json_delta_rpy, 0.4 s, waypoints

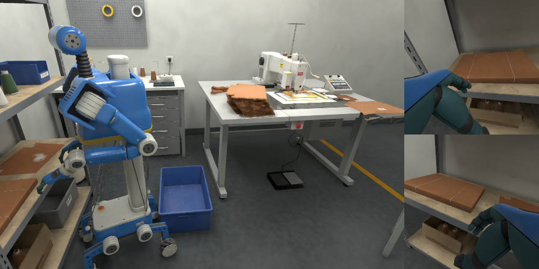R 229 -137 686, 13 49 -86, 97 -25 0, 54, tips 15 12 125, 21 82 126, 4 82 125. L 289 131 726, 13 -48 -87, -97 -26 0, 96, tips 15 12 123, 21 -106 124, 4 -106 125. Base. Camera 67 1270 1459, -42 -80 -44, -89 46 2

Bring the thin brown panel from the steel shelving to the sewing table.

{"right": {"position": {"x": -0.3, "y": 0.0, "z": 0.1}, "rotation": {"roll": -0.2, "pitch": 0.0, "yaw": 0.0}, "thumb": {"thumb_x": 0.1, "thumb_y": -0.3, "thumb_z": 0.0}, "index": {"index_x": 0.0, "index_y": 0.1, "index_z": 0.0}}, "left": {"position": {"x": -0.4, "y": 0.0, "z": 0.3}, "rotation": {"roll": -0.1, "pitch": -0.1, "yaw": 0.0}}, "base": {"forward": -11.9, "left": -64.7, "turn_left": -3.3}}
